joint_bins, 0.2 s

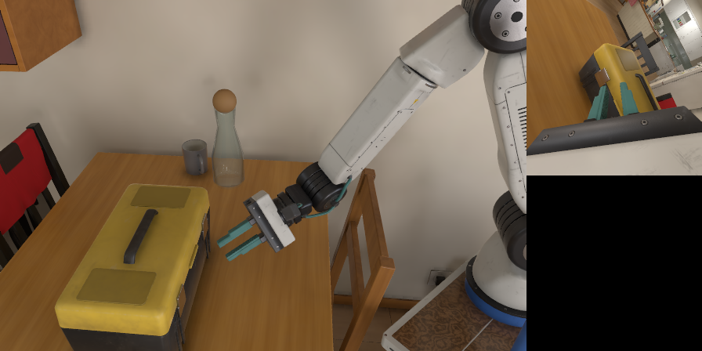R joints -40 17 133 130 46 -39, 602 438 982, 22 90 -37, 52 21 82, 22. Camera 69 784 1571, 64 -53 -55, -64 -77 0

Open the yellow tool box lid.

130 144 131 163 153 75 44
